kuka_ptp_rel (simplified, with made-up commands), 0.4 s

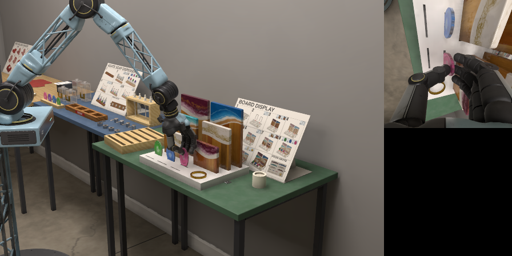R joints 8 37 -4 108 36 27 -76, 757 -76 107, 26 17 -95, 78 54 31, 0, tips 0 -5 173, 30 21 178, 0 19 178, -30 21 178. Torso joints 529. Base. Camera 595 -2060 812, 10 95 -29, 99 -10 0

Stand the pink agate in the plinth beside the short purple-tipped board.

PTP_REL {A1 0.16, A2 0.21, A3 0.18, A4 -0.02, A5 0.06, A6 -0.21, A7 -0.14}
GRIP(0.0)
